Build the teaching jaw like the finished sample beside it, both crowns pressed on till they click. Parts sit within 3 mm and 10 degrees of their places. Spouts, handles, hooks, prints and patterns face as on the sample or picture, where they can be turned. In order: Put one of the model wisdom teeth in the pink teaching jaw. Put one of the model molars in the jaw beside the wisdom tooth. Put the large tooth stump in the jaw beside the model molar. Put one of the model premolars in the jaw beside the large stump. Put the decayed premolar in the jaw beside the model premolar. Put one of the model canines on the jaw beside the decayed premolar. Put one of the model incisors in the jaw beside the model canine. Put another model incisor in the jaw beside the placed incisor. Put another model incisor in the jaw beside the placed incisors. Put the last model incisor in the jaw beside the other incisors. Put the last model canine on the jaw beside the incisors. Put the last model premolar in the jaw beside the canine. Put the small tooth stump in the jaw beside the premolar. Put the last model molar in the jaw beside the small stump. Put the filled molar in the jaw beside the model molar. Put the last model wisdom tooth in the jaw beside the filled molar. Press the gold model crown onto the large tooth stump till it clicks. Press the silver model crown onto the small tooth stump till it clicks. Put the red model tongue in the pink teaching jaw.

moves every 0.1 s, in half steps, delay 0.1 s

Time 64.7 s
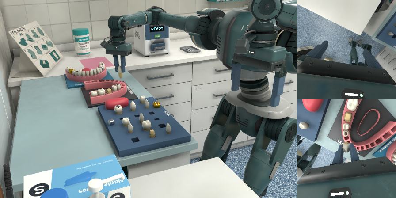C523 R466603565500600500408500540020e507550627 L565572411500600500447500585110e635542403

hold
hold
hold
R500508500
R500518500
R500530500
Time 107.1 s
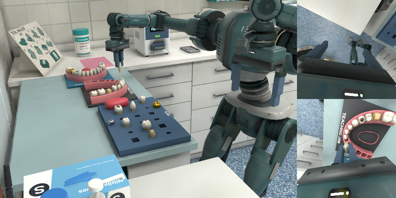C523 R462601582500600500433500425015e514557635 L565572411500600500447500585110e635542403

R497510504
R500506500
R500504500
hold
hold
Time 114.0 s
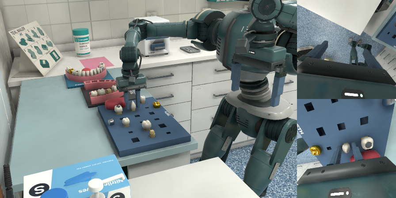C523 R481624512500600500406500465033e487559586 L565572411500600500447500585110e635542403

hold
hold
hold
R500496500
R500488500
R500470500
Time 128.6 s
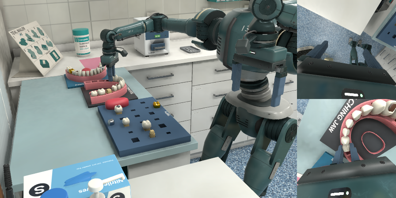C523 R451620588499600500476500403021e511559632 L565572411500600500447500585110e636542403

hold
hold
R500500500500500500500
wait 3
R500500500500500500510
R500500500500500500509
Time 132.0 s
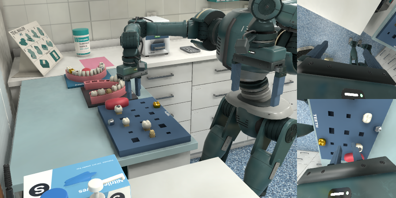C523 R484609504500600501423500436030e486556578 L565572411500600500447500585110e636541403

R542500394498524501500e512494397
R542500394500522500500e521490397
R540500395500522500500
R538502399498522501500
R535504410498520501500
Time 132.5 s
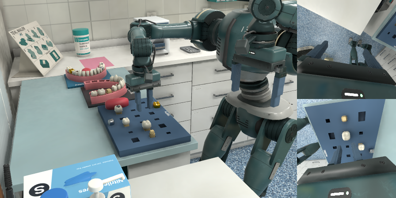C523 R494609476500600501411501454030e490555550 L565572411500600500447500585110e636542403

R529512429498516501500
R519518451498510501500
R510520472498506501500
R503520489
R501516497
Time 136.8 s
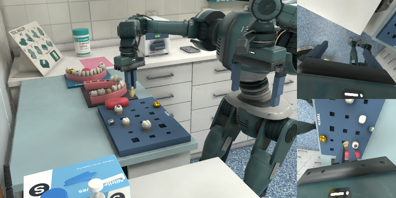C523 R481600506500600499428499431012e486553578 L565572411500600500447500585110e636542403

R455500605502474499500e516498592
R455500605500474500500
R455500605500474500500
R456502602500474500500
R456500602501474502500
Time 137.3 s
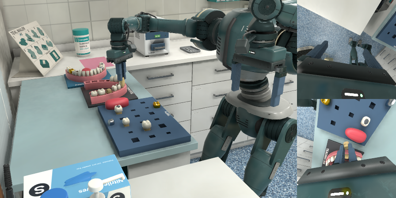C523 R470600531500600499444500417012e491554602 L565572411500600500447500585110e636541403

R457500604501474502500
R455498605500474500500
R454500603500474500500
R455500605500474500500
R457500604501474502500
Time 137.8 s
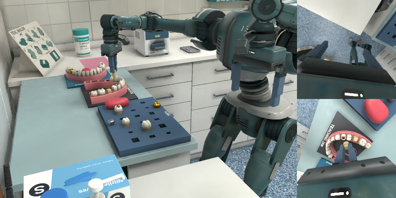C523 R457600561500600499467499406012e500556619 L565572411500600500447500585110e636541403

R458500601501474502500
R459500596501474502500
R466502583500478500500
R473504563502484499500
R482508542503490501500
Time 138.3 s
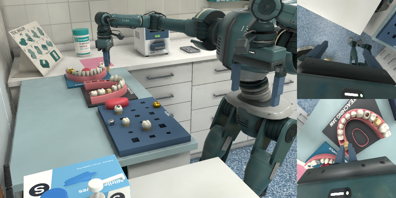C523 R448600583500600499486499401012e507557628 L565572411500600500447500585110e636541403

R489510522501494502500
R496512509
R498510501
R499506498
R501504497
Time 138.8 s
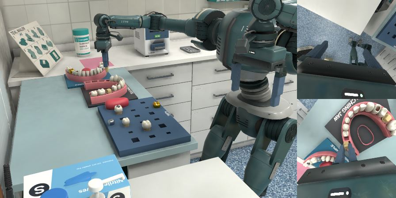C523 R446603589500600500492500400012e508558629 L565572411500600500447500585110e636541403

hold
hold
hold
R498506501
R498516501
R501530502
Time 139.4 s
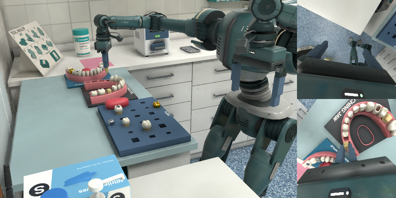C523 R445604589500600500491500400012e508558629 L565572411500600500447500585110e636541403

R501538502
R500544500
R500546500
R500542500
R500536500e498500501
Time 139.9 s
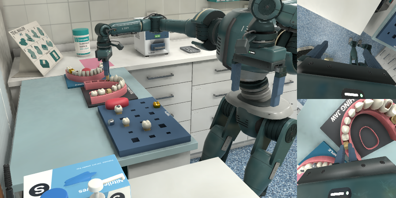C523 R446613589500600500492500400012e509560630 L565572411500600500447500585110e636541403

R500528500e497498499
R501526502e497500499
R501522502
R501516502
R501512502
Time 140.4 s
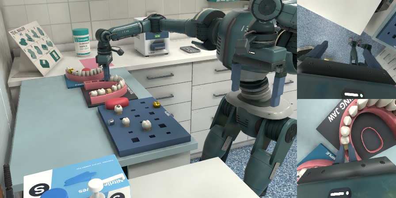C523 R445620589499600499492499400012e508560629 L565572411500600500447500585110e636541403

hold
R501508502
R501504502
R501502502
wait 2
R501502502502500499529
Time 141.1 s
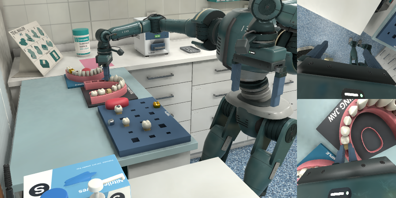C523 R445620589500600499492499400012e508560629 L565572411500600500447500585110e636541403

R501500502
hold
R499496498
R501492497
R502484499
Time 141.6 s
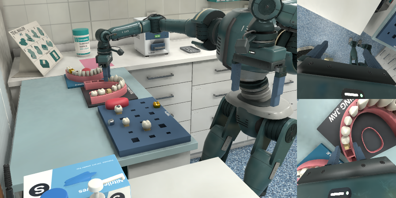C523 R445620589500600500492500400041e508560629 L565572411500600500447500585110e636541403

R502466499
R502450495500502500500
R506452483500506500500
R512468468500508500500
R523484446500514500500
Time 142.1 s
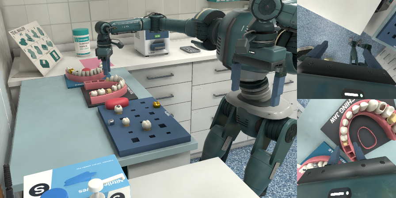C523 R447610587500600500489500401041e508559629 L565572411500600500447500585110e636541403

R532494425500520500500
R540500407499526498500
R544502398499528498500
R545502395500528500500e469494460 Le500500500
R545500395500530500500e465494453
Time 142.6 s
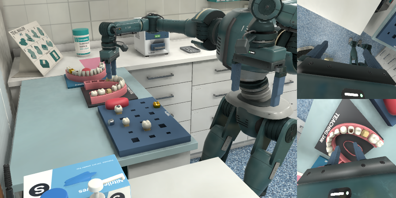C523 R456609565500600500469500405041e504559624 L565572411500600500447500585110e636541403

R546498393500530500500e464496447
R547500394499530498500e464496440
R545500395499530498500
R545500395500530500500
R545500395500530500500
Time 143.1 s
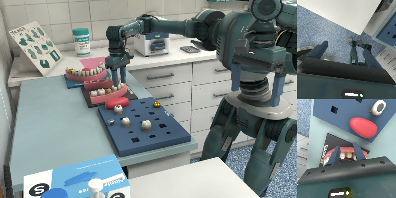C523 R468609537500600500445500417041e494557609 L565572411500600500447500585110e636542403

R545500395500530500500
R546500393499530498500
R545500395498528501500
R545500395498528501500
R545500395500530500500
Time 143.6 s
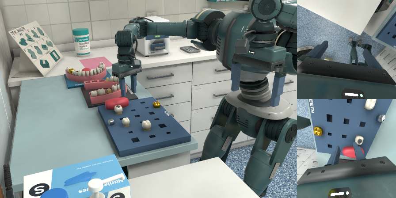C523 R479609510500600500425500434041e487557586 L565572411500600500447500585110e636541403

R547500394500530500500
R545502395500530500500e508492402
R543502401498528501500
R540504407498526501500
R534512424500520500500
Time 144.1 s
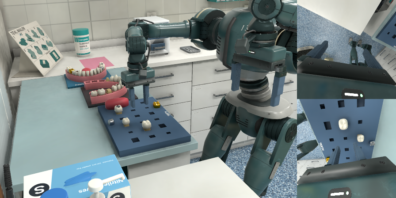C523 R491609483500600500410500456041e488556560 L565572411500600500447500585110e636541403

R525516445500514500500
R514520467498510501500
R506520485
R502516495
R500512500
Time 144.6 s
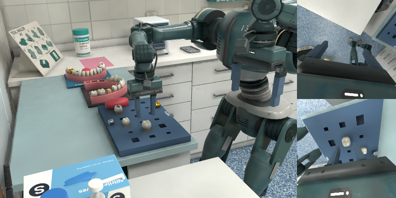C523 R496614472500600500406500465041e491558547 L565572411500600500447500585110e636541403

R500508500
hold
hold
R500500500
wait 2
R500506500
R500516500
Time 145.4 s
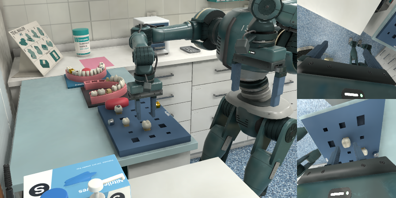C523 R496615472500600500406500465041e491559547 L565572411500600500447500585110e636541403

R500530500
R500538500
R501534502
R500522500
R500510500
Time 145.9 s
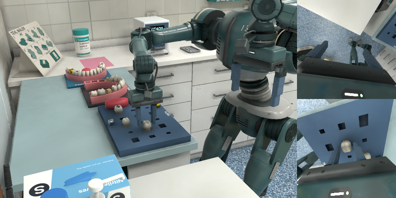C523 R496622472500600500406500465041e492563547 L565572411500600500447500585110e636541403

R500504500
hold
hold
R500500500500502500460
hold
hold
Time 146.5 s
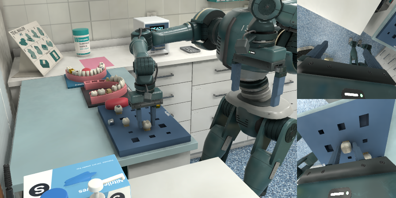C523 R496623472500600500406500466033e492563547 L565572411500600500447500585110e636541403

hold
hold
R500494500
R500484500
R500460500
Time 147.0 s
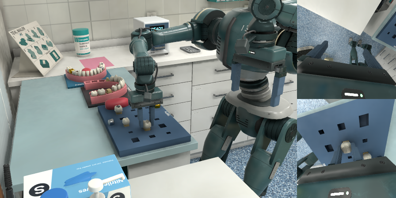C523 R496623472500600500406500466028e492563547 L565572411500600500447500585110e636541403

R500438500
R497420504
R495416512500504500500
R488430525502512499500
R481452540502518499500
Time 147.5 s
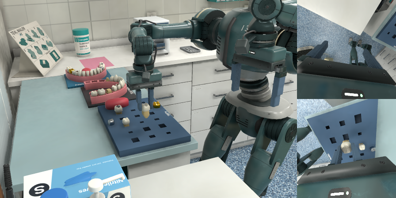C523 R495605474499600500405499468028e491555548 L565572411500600500447500585110e636541403

R471476559500526500500
R463490573500534500500
R459498582500538500500
R458500585502538499500
R456500586502538499500
